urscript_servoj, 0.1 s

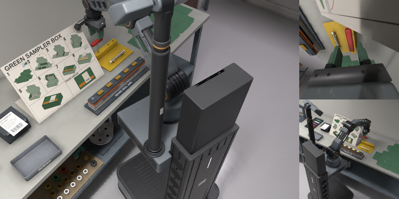R joints -4 41 74 0 65 76, 610 41 168, -1 0 -100, 95 31 -1, 42. Torso joints 490. Base. Camera -544 569 1168, 50 -38 -77, -59 -81 2
servoj([-0.0743, 0.7179, 1.2909, 0.0018, 1.1402, 1.3271])
rq_move(140)
set_torso([0.490])
set_base([0.000, 0.000, 0.0000])

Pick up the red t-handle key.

servoj([-0.0753, 0.7281, 1.2896, 0.0019, 1.1311, 1.3273])
set_base([0.000, 0.000, 0.0002])
